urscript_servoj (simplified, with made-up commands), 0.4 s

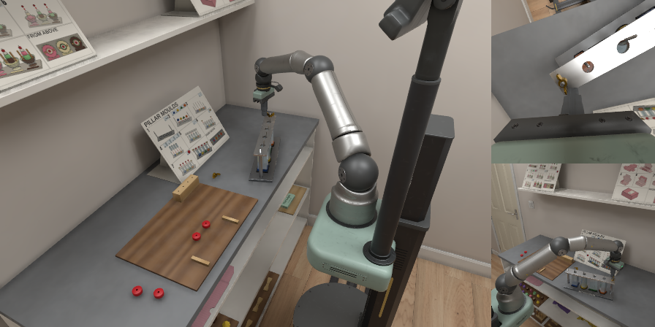R joints 52 50 22 61 -17 72 -21, 537 -432 977, -1 0 -100, 19 98 0, 0. Torso joints 508. Camera -29 874 1671, 38 -73 -57, -90 -43 -5
servoj([0.9055, 0.8658, 0.3805, 1.0731, -0.3044, 1.2591, -0.3671])
rq_move(255)
set_torso([0.508])

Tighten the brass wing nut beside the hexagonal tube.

servoj([0.9073, 0.8541, 0.3842, 1.0518, -0.3007, 1.2900, -0.3834])
rq_move(254)
